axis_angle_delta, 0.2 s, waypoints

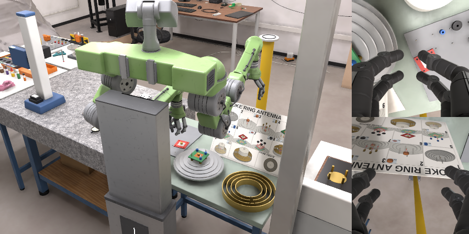R 590 -213 345, 0 0 -100, 0 100 0, 100, tips 18 -58 146, 18 58 147, -18 58 147, -18 -58 147. L 384 92 157, 0 -1 -100, 47 88 -1, 20, tips 18 18 147, 18 -18 147, -18 -18 147, -18 18 146. Base. Camera -971 -641 1139, 76 41 -50, 47 -88 -2

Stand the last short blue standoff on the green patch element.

right position: 0.0 0.0 0.0; rotation: -0.75 -0.62 0.24 0.1; gripper: 10.0; thumb: 0.0 0.0 0.1; index: 0.0 0.0 0.0; middle: 0.0 0.0 0.0; ring: 0.0 0.0 0.0
left position: 0.6 3.5 -2.3; rotation: 0.02 -0.02 -1.00 20.4; gripper: 2.0; thumb: 0.0 0.0 0.0; index: 0.0 0.0 0.0; middle: 0.0 0.1 -0.1; ring: 0.0 0.0 0.0
base: 0.0 0.0 0.0
